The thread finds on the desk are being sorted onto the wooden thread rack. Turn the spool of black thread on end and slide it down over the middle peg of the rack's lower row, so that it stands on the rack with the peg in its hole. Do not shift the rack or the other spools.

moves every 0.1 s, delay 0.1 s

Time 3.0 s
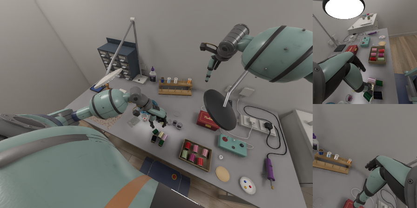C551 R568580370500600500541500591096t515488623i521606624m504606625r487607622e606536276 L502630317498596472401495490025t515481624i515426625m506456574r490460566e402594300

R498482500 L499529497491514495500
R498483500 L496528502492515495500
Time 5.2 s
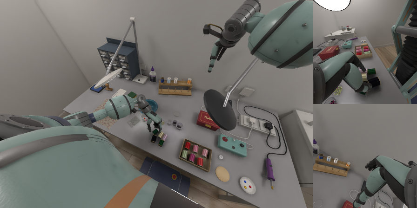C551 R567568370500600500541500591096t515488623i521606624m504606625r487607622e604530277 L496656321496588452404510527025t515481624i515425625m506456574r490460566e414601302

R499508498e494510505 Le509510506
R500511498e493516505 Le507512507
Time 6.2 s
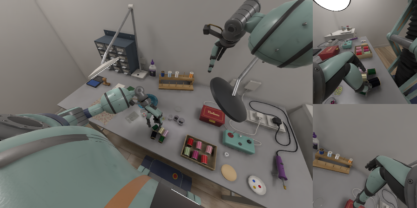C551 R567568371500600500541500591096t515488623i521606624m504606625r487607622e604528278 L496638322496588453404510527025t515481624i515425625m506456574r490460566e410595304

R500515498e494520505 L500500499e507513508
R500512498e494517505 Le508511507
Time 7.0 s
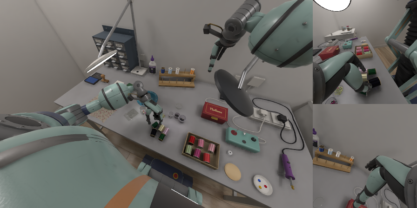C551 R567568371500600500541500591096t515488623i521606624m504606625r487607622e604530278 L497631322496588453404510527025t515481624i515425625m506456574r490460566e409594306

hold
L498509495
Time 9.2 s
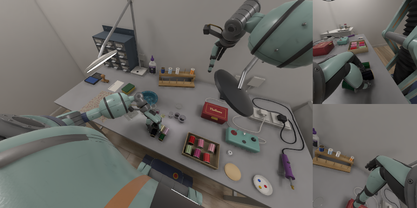C551 R567568371500600500541500591096t515488623i521606624m504606625r487607622e604530278 L495644315496588452405511528014t515473624i516431625m506456571r490460563e408598301

L497475500t502480494m500500497r500500497
L500470505m500500497r500500497
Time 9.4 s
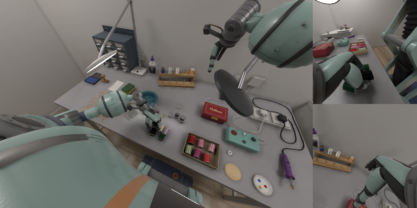C551 R567568371500600500541500591096t515488623i521606624m504606625r487607622e604530278 L495639315496588452405511528014t515473624i515431625m506456569r490460561e406597301

L508472519504499499500
L515477534508499499500m500500497r500499497
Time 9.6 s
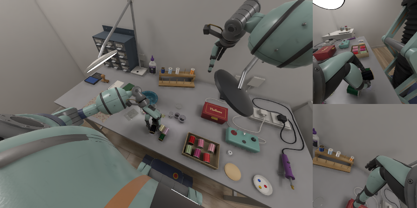C551 R567568371500600500541500591096t515488623i521606624m504606625r487607622e604530278 L495633317496588453405511528014t515473624i514431625m506456567r490460559e406595303

L518483541513498498500
L518487542517498497500m500500497
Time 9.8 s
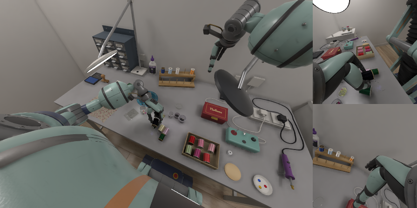C551 R567568371500600500541500591096t515488623i521606624m504606625r487607622e604530278 L499628326498592460404510527014t515473624i514431625m506456566r490459558e409594307

L518490541518498497500m500499498r500499499
L518492540519497497500
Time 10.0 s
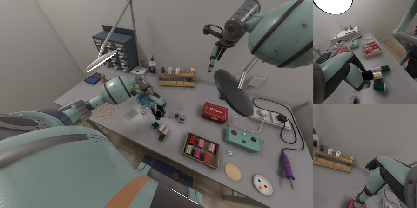C551 R567569371500600500541500591096t515488623i521606624m504606625r487607622e604530278 L503626336500596472404508527014t515473624i514431625m506456564r490459557e413592311

L517494540519497497500
L518495539519497497500m500499499r500499499
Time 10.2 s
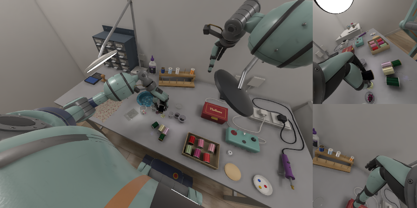C551 R567568371500600500541500591096t515488623i521606624m504606625r487607622e604530278 L507625346503599486404506526015t515473624i514431625m506455563r490458556e416591314

L517496539519497497500
L517496538519497497500
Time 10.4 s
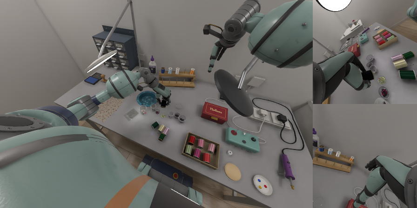C551 R567568371500600500541500591096t515488623i521606624m504606625r487607622e604530278 L511624355505600500403505524015t515473624i514431625m506455563r490457556e419590316

L516497536519497497500
L516498535519497497500
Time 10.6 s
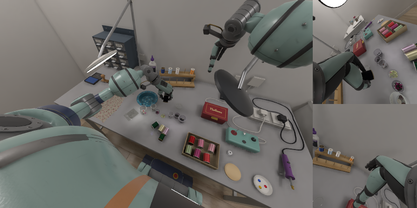C551 R567568371500600500541500591096t515488623i521606624m504606625r487607622e604530278 L515623365506599514403503523015t515473624i514431625m506454563r490457555e423590318

L516498535519496497500
L516499534519496497500
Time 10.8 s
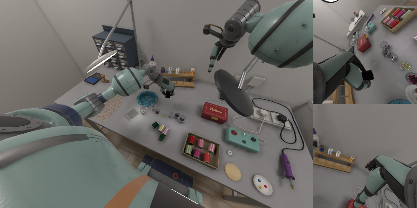C551 R567568371500600500541500591096t515488623i521606624m504606625r487607622e604530278 L518623373508596528402502521015t515473624i514431625m506454563r490457555e425590319

L516499533519497497500
L516500532519497497500
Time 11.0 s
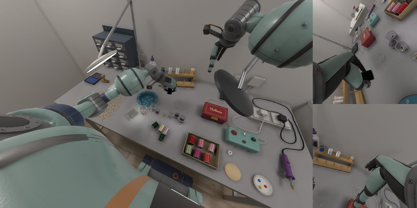C551 R567568371500600500541500591096t515488623i521606624m504606625r487607622e604530278 L522623382509591541402501518015t515473624i514431625m506454563r490457555e428590320

L515501532519496498500
L515501531519496498500
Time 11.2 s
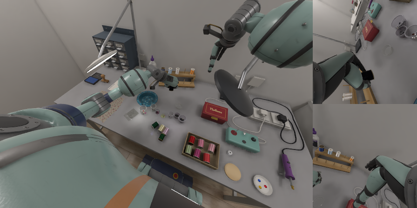C551 R567568371500600500541500591096t515488623i521606624m504606625r487607622e604530278 L526623390509584553401501516015t515473624i514431625m506454563r490457555e432591320

L515501531519496497500
L515502531519496497500
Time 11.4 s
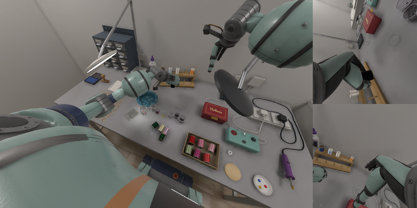C551 R567568371500600500541500591096t515488623i521606624m504606625r487607622e604530278 L529623398508576565401500513015t515473624i514431625m506454563r490457555e436592320

L516503531519497498500
L516503530518497498500
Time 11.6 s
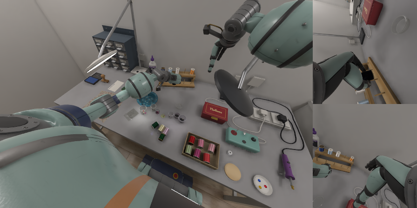C551 R567568371500600500541500591096t515488623i521606624m504606625r487607622e604530278 L532623406507566575400500510015t515473624i514431625m506454563r490457555e440593320

L516503530516497498500
L516503528512498498500
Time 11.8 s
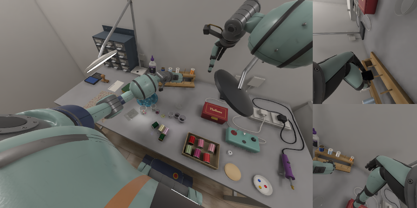C551 R567568371500600500541500591096t515488623i521606624m504606625r487607622e604530278 L536624413506556583400500508015t515473624i514431625m506454563r490457555e446593320

L512502521507499499500
L507500513
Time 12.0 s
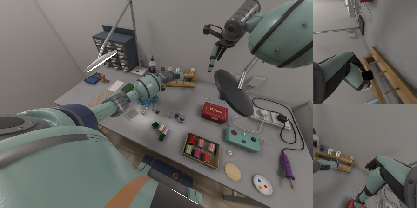C551 R567568371500600500541500591096t515488623i521606624m504606625r487607622e604530278 L539624420506549587400500506015t515473624i514431625m506454563r490457555e453592321

L503499504501500499500
hold
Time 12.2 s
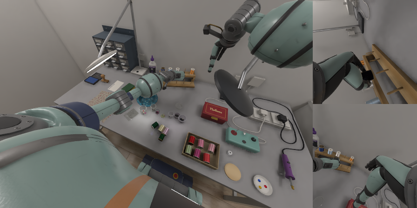C551 R567568371500600500541500591096t515488623i521606624m504606625r487607622e604530278 L540624424505548588400500506015t515473624i514431625m506454563r490457555e457589323

L500499493500500500500
hold
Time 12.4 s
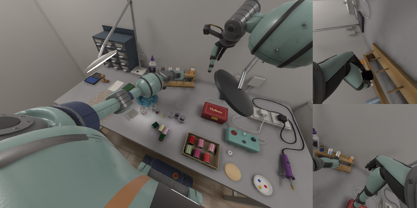C551 R567568371500600500541500591096t515488623i521606624m504606625r487607622e604530278 L540624424505547588400501506015t515473624i514431625m506454563r490457555e457588323

hold
Lt501480494
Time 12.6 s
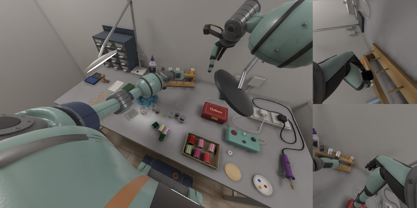C551 R567568371500600500541500591096t515488623i521606624m504606625r487607622e604530278 L540624424505547588400500506015t515473624i514431625m506454563r490457555e457589323

hold
hold
L501499494
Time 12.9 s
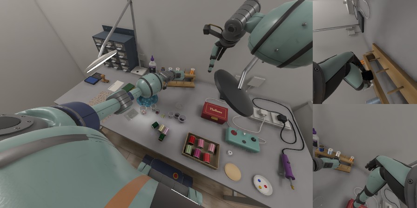C551 R567568371500600500541500591096t515488623i521606624m504606625r487607622e604530278 L540624424505547588400500506015t515473624i514431625m506454563r490457555e457589323

hold
hold
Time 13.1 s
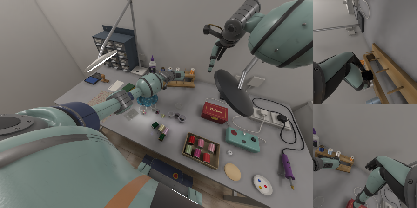C551 R567568371500600500541500591096t515488623i521606624m504606625r487607622e604530278 L540625424505547588400500506015t514473624i514431625m506454563r490457555e458589323

hold
L500501493499500500500
L500505492
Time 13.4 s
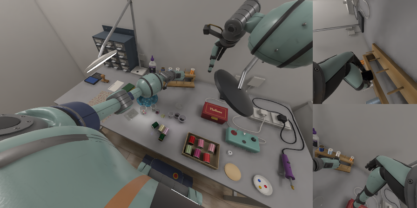C551 R567568371500600500541500591096t515488623i521606624m504606625r487607622e604530278 L540625424505547588400500506015t514473624i514431625m506454563r490457555e458589323

L500507492499501500500
L500506493
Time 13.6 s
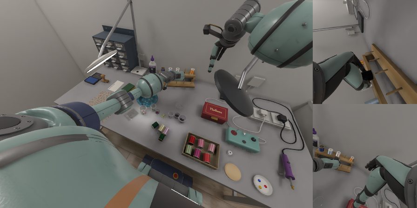C551 R567568371500600500541500591096t515488623i521606624m504606625r487607622e604530278 L541626424505548588400500505015t514473624i514431625m506454563r490457555e458589323

L499507494
L500511492
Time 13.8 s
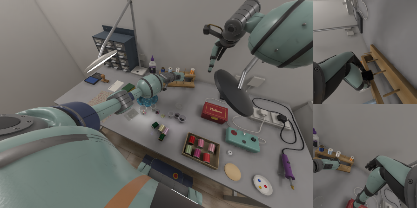C551 R567568371500600500541500591096t515488623i521606624m504606625r487607622e604530278 L540628424506548587400500506015t514473624i514431625m506454563r490457555e458589323

L500515491
L500515490
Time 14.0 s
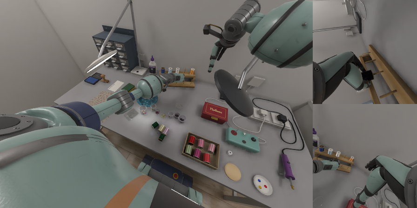C551 R567568371500600500541500591096t515488623i521606624m504606625r487607622e604530278 L541631424506548587400500506015t514473624i514431625m506454563r490457555e459589323

L500513489499502499500
L499509490
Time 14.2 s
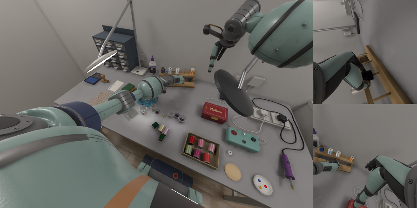C551 R567568371500600500541500591096t515488623i521606624m504606625r487607622e604530278 L541635424506548587400500506015t514473624i514431625m506454563r490457555e461589323

L496504492
L496500491
